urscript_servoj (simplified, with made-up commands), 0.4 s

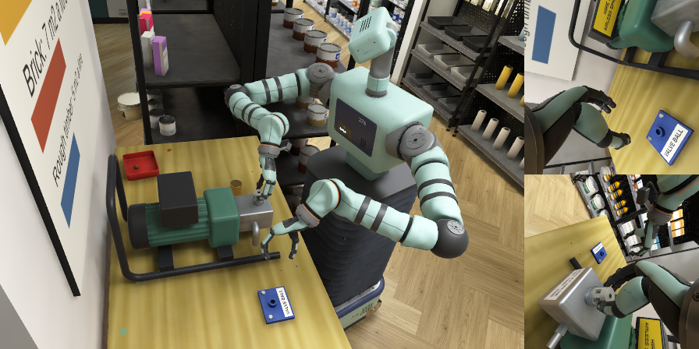R joints 80 38 -59 113 78 -83 37, 480 29 179, 33 -11 -94, 33 94 1, 23, tips 12 21 104, 20 55 105, 6 57 105. L joints 62 70 -48 117 70 -83 54, 554 247 173, 24 30 -93, -88 46 -8, 49, tips 12 -8 104, 20 -70 105, 5 -70 105. Torso joints 223. Base. Camera 982 738 963, -45 -63 -63, -85 53 7
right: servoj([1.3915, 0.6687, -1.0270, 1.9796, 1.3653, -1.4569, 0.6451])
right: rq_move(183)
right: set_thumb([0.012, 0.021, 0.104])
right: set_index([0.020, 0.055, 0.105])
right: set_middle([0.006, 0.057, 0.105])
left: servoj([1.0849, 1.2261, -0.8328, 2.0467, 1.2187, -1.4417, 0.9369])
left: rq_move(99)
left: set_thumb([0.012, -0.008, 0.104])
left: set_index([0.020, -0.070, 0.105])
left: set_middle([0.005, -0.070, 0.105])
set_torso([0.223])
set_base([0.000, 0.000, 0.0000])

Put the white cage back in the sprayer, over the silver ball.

right: servoj([1.3904, 0.6694, -1.0269, 1.9796, 1.3644, -1.4560, 0.6439])
right: rq_move(167)
right: set_thumb([0.012, 0.017, 0.104])
right: set_index([0.020, 0.058, 0.106])
right: set_middle([0.006, 0.059, 0.105])
left: set_thumb([0.012, -0.009, 0.104])
set_base([0.000, 0.000, -0.0001])
